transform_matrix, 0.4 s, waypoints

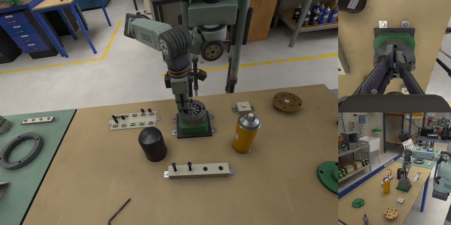R 604 -73 131, 0 0 -100, -98 -21 0, 3. Base. Camera 1030 45 600, -61 -26 -75, -22 96 -15
matrix: 0.209 -0.978 -0.001 0.604 -0.978 -0.209 -0.001 -0.073 0.001 0.002 -1.000 0.131; gripper: 0.003
base: 0.000 0.000 0.000

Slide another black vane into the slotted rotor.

matrix: 0.209 -0.978 -0.001 0.604 -0.978 -0.209 0.000 -0.073 0.000 0.001 -1.000 0.120; gripper: 0.000
